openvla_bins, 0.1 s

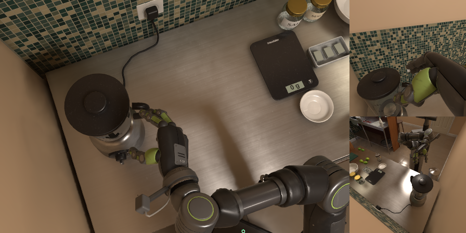R -68 33 708, -70 -17 70, 31 -95 8, 63, tips 16 10 113, 25 89 113, 7 90 115, -12 46 64, -26 44 58. Camera 2039, 1 -23 -97

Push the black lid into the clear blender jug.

done
